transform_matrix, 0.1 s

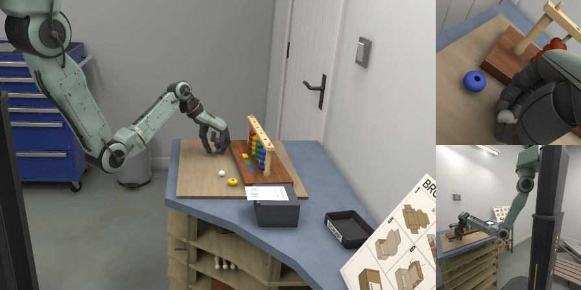R 546 363 852, 3 0 -100, 100 3 3, 14, tips 19 38 148, 32 71 150, 8 73 149, -13 52 68. Base. Camera 391 -1043 1474, 11 91 -39, 99 -10 4
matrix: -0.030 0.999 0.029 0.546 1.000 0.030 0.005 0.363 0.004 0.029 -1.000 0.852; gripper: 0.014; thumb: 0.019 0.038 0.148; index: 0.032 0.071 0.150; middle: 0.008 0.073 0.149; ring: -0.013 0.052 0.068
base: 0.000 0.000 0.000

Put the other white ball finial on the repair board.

matrix: -0.030 0.999 0.030 0.547 1.000 0.030 0.005 0.363 0.004 0.030 -1.000 0.851; gripper: 0.015; thumb: 0.019 0.037 0.148; index: 0.032 0.072 0.150; middle: 0.008 0.074 0.149
